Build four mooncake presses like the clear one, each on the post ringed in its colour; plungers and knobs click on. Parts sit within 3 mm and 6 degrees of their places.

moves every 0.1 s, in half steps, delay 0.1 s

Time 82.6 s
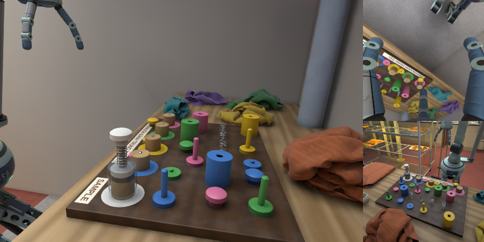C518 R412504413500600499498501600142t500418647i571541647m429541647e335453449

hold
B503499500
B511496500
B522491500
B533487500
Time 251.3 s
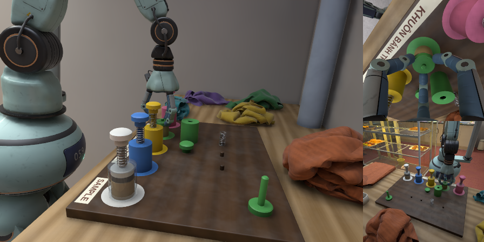C518 R487556426500600500599500511037t500474646i523513646m477513646e437423422

hold
Rt500507497i491493496m509495496
Rt500502499i497498499m503498499
Rt500499500i501501500m499501500
Rt500497500i502502500m497502500
Rt500495500i504502500m496503500
Rt500490500i508504500m492505500
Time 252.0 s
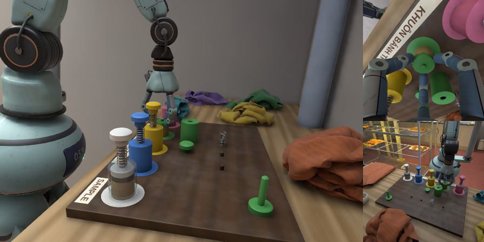C518 R487557426500600500599500511042t500472646i525515646m475514646e438423422

Rt500493500i506503500m494503500
hold
hold
R500498500
R500492500
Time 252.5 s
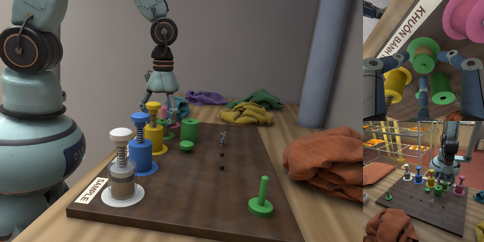C518 R487557426500600500599500511056t500464646i531518646m469518646e438423422

R500476500
R501458498m500500501
R505434491500496500500
R512416482500494500500t500505500i496497500m504498500
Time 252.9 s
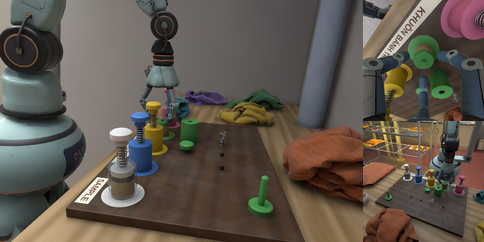C518 R487552426500600500599500511057t500464646i531518646m468518646e433421422

R523418462502488501500t500511500i490494500m511494500
R534436443502482501500t500511500
R547462424500476500500t500511500i490495500m510494500
R555486414498472499500t500502500i497499500m503498499
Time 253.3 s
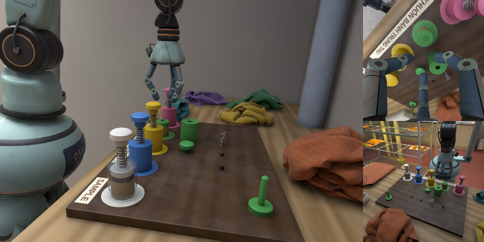C518 R492535419500600501598500520039t500473646i524514646m476514647e424418420

R558498408499470502500t500505498i493496497m508496497
R558502408499470502500t500501500i499499500m502499500
R555504408498470499500t500505499i495497498m506497498
R555504408498470499500t500507498i492495497m508495497
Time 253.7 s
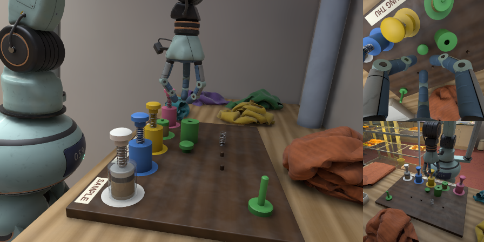C518 R503533399499600501591500541025t500479645i517510645m483510645e434422415

R556506406498470499500t500499500i500500501m500500501
R558508408498470499500t500502499i497498499m503498499
R556508409498470499500t500498502i502501502m498501502
R555508411498470499500t500504499i496498498m504498498
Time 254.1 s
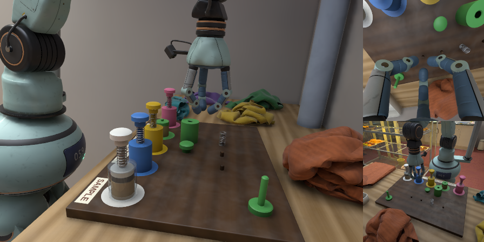C518 R515534379499600501580500561018t500481645i514508645m486508645e446428407

R555512411498470499500t500496502i503502502m496502502
R556514409498472499500t500498501
R555518411498472499500
R553524414498472499500
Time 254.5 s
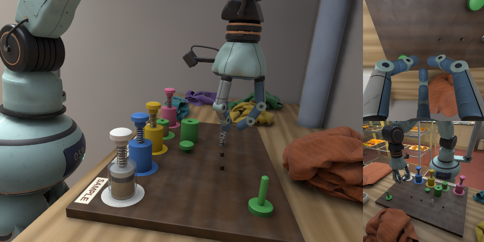C518 R527536359499600501564500577020t500480646i515509646m485508646e458439396

R545532426498476499500
R534538443500482497500
R521536468500488497500
R507530488
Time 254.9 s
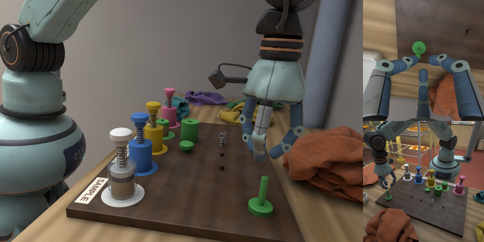C518 R537542343499600501549500587023t500480646i516510646m484509646e467453385

R501518498
hold
hold
hold
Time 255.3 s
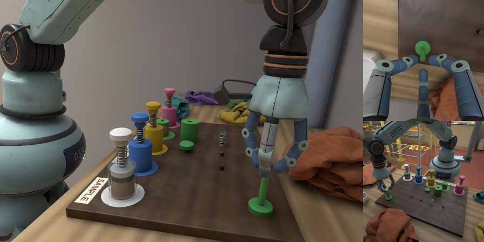C518 R538546342500600501547499588023t500480646i516510646m483509646e468456384

R498506499
R500514497
R500524497
R500532500
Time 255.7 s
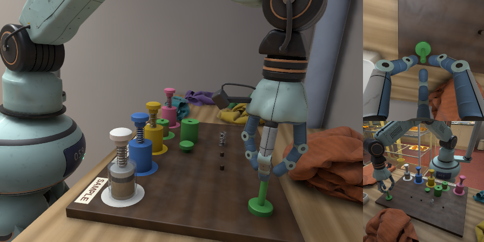C518 R538548341500600500547500588023t500480646i516510646m483509646e469456384

R500536500
R500536500t500504500i496498500m504498500
R500530500
R500522500t500504500i496498500m504498500
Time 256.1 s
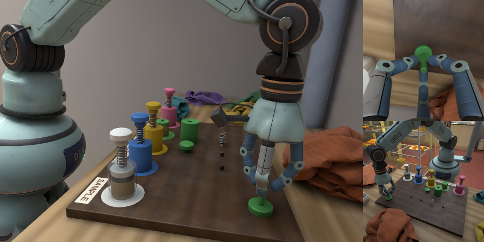C518 R538556341500600501547500588019t500482646i515509646m485509647e470459383

R500510500t500504500i496498500m504498500
Rt500504500i496498500m504498500
Rt500504500i496497500m504498500
Rt500505500i498499500m502499500
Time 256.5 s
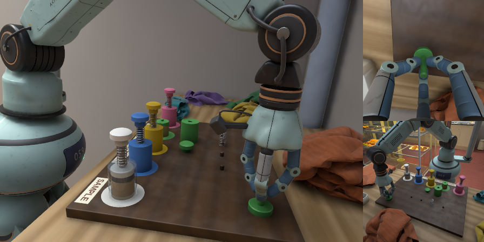C518 R538558341500600500547500588010t500487647i511507647m489506647e471460383

Rt500510495i487492492m513492492
Rt500519487i475485480m526485480
R500498500t500526480i466480468m534480468
R499482502t500526482i468481470m533481470
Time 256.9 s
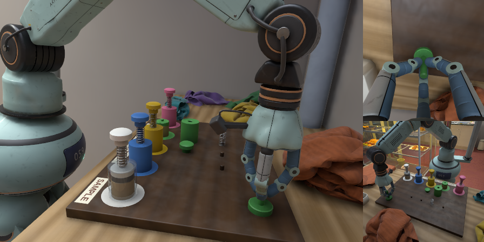C518 R538558341500600500547500588006t500489646i509506646m491505646e471460383

R496462507t500525483i468481471m532481471
R483450527
R468446551
R456450573
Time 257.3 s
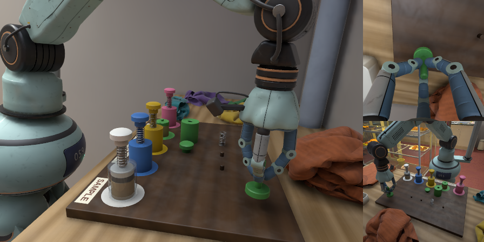C518 R536550345500600500547500588005t500490645i509506646m491505646e468455385

R449462585
R445472589
R445478592i471477472m530483473
R444484594i478474476m529484474
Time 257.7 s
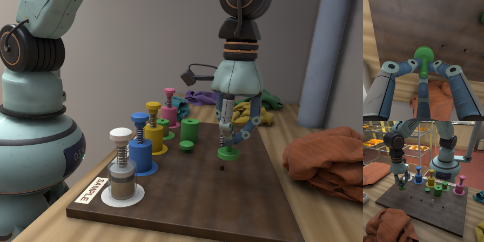C518 R524542363501600500547500588000t500492644i499508642m496500642e458439396

R445488592i480480477m527488477
R446490591t500499503i507496505m499504505
R466494557
Rt500502501i505495504m501504503
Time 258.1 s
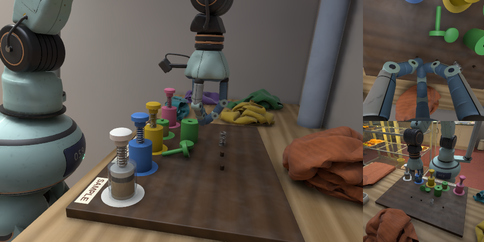C518 R513540383501600500547500588001t500489646i502508645m494500645e447429407

Rt500506499i499495500m503501500
R501502498500500500500m503500499
R493508505t500501499i500499498m500501499
R487516510t500492500i508504499m493505500
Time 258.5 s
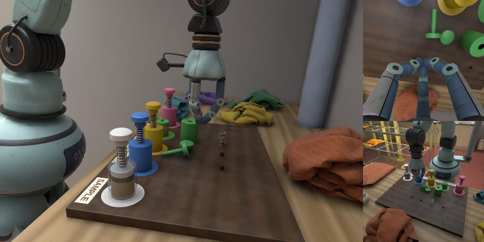C518 R512540384501600500547500588000t500492647i507504648m493503647e446428408

R485522509503498500500t500484499i514508499m486509499
R485524509t500484500i514508500m485509500
R484524507502498501500i510506500
R482526509502498501500t500496500m495503500
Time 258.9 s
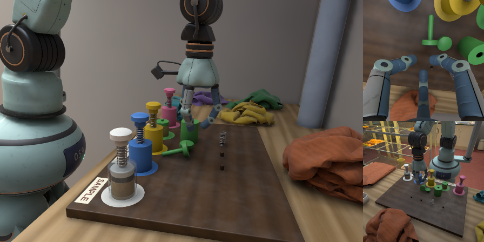C518 R509545386501600501546499589030t500476647i519511646m481511646e446428408

R484526510
R484524510503500500500
R484524510
R482524509502498501500
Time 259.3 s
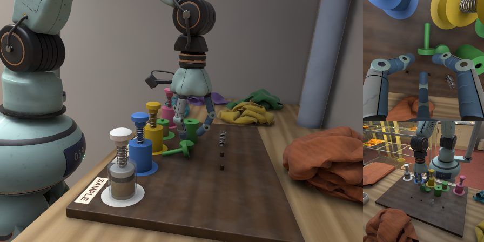C518 R506550388500600503546497589036t500474647i522513646m478513646e446428408

R488518508502498501500
R495508503
hold
hold
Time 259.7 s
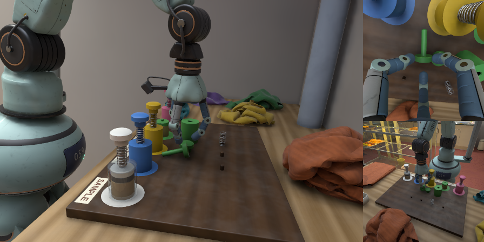C518 R504553389500600504545497589036t500474647i522513646m478513646e447429408

R500510500
R500522503500498500500
R500528503
R499526502
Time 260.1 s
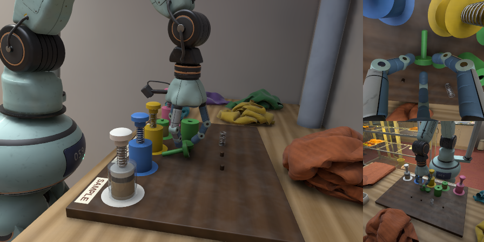C518 R504556389500600504544497590036t500474647i522513646m478513646e449430408

R499520502
R500514500
R500508500
hold
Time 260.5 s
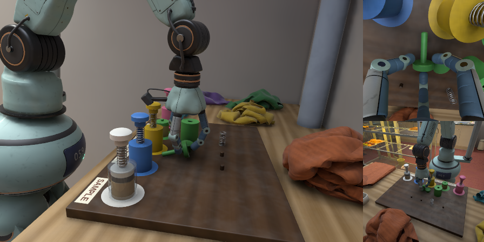C518 R503560390500600504544497590036t500474647i522513646m478513646e451432407

hold
Rt500505500i496498500m504498500
hold
Rt500505500i496498500m504498500
Rt500505500i496497500m504498500
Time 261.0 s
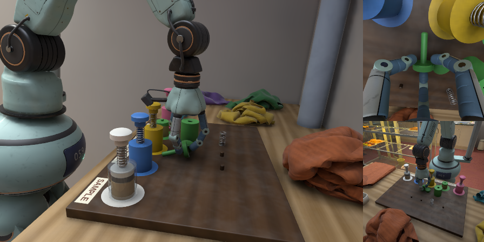C518 R503560390500600504544497590029t500478647i519511647m481511646e452432407

Rt500505500i496497500m504498500
Rt500505500i496497500m504498500
Rt500505500i496498500m504497500
Rt500505500i495498500m504497500
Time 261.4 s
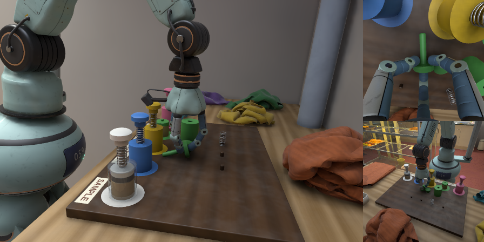C518 R503560390500600504544497590018t500484647i515508647m485509647e452432407

Rt500501500i495498500m499500500
Ri495497499m499500499
Ri494497499
Ri495497499
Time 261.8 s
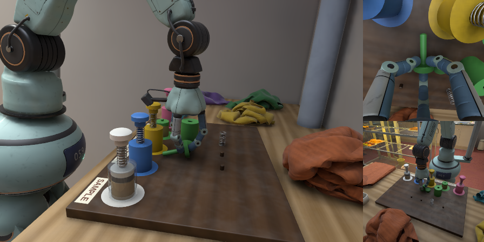C518 R503560390500600504544497590015t500486647i511506647m484509647e451432407

Ri497499500m501500500
Rt500504498i496498497m505498498
Rt500508497i492496495m509495496
Rt500509496i489495493m512494494
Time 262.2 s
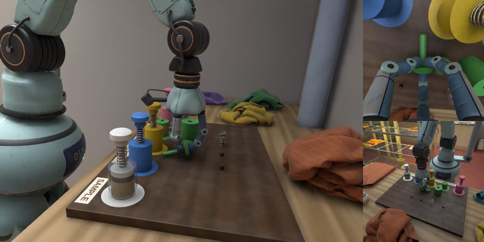C518 R503560390500600504544497590012t500487646i509504646m483509647e452432407

hold
hold
R501492498
R503484497
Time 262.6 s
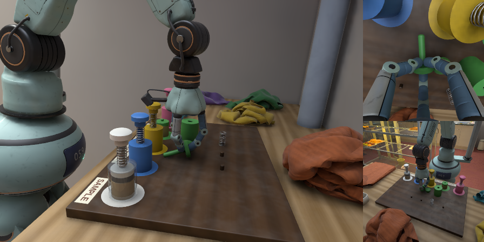C518 R503560390500600504544497590009t500490645i508504646m485508646e452432407

R503482497
R503480497
R513476490
R525476482500502500500
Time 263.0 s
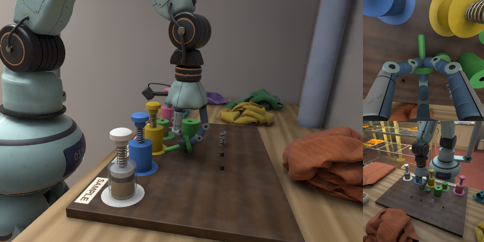C518 R504556389500600504544497590009t500490645i508504646m485508646e450430407

R528484472500510500500
R524492465500522500500
R520494462500528500500
R519496464500528500500
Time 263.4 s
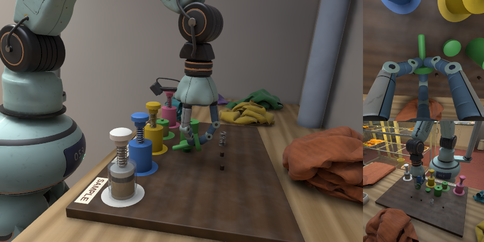C518 R510553382500600504554497584009t500490645i508504646m485508646e451431405

R513498472500530500500
R507500479500532500500
R504500483498532499500
R504500483498532499500
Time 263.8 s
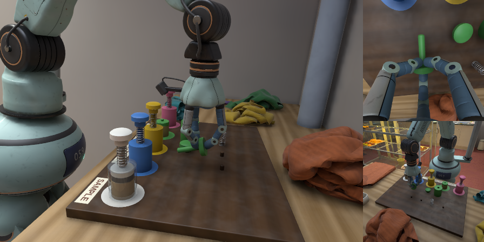C518 R512552377501600504572497570009t500490645i508504646m485508646e452433402

R504500483500534500500
R504500483500534500500
R503500484500532500500
R503500484500532500500
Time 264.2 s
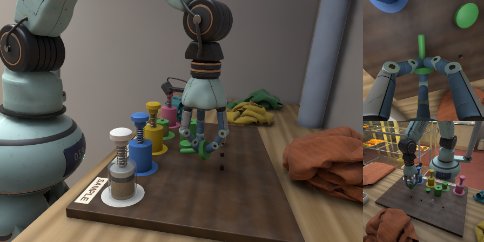C518 R513552373502600503587497549009t500490645i508504646m485508646e453434401

R504500483500532500500
R504500483500532500500
R504500483500534500500i489497494
R503500484500534500500
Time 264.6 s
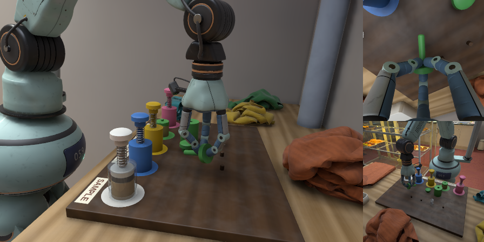C518 R514552369503600503596497527009t500490645i508504646m485508646e453435399

R503500484500532500500
R501502486500532500500
R501502486500532500500
R501502486500532500500
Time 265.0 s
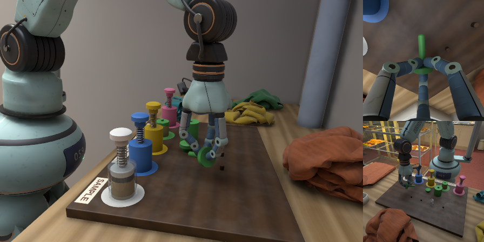C518 R514553366503600502600497502009t500490645i508504646m485509646e454435398

R501502486500534500500
R501502486500532500500
R503502487500532500500
R502502488500534500500
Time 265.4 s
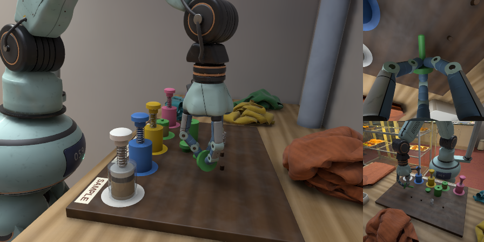C518 R515553362504600501597497478009t500490645i508504646m485509646e454436396

R500502487500532500500
R501502486499532502500
R501502486499532502500
R501502486500532500500
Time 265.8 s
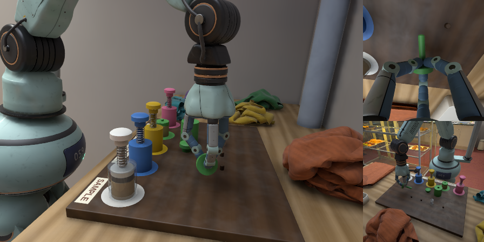C518 R515554360503600500589497454009t500490645i508504646m485509646e455437395

R501502486500532500500
R501502486500534500500
R500504487500532500500
R499508489500528500500
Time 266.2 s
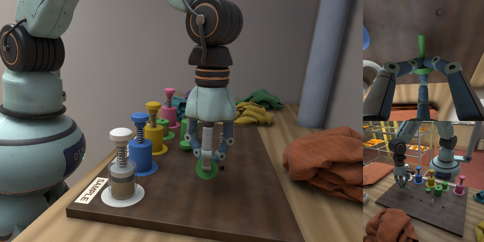C518 R515554356503600499575497434009t500490645i508504646m485509646e456438394

R499512489500528500500i488498494m512495495
R499512489500528500500
R497510487500528500500
R496508489500526500500
